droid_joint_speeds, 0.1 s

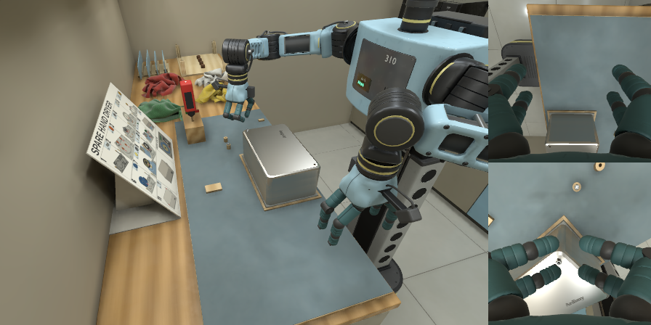R joints 76 44 -70 104 -97 102 8, 467 -172 1009, 0 1 -100, -65 -76 0, 18, tips 19 -17 109, 19 17 109, -19 17 109, -19 -17 109. L joints 112 83 -102 123 -83 96 40, 381 332 1042, 0 -1 -100, 100 0 0, 95, tips 18 56 132, 19 -56 131, -19 -56 131, -19 56 131. Torso joints 721. Base. Camera 656 580 1440, -20 -76 -62, -96 28 -3

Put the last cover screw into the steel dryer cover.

[-0.33, 0.10, -0.17, -0.22, -0.29, -0.43, -0.30, 0.84, 0.000, 0.000, 0.000, 0.000, 0.000, 0.000, 0.000, 0.000, 0.000, 0.000, 0.000, 0.000, 0.00, 0.01, 0.00, 0.00, 0.00, 0.00, 0.00, 0.14, 0.000, 0.000, 0.000, 0.000, 0.000, 0.000, 0.000, 0.000, 0.000, 0.000, 0.000, 0.000, 0.000, 0.000, 0.000, 0.00]
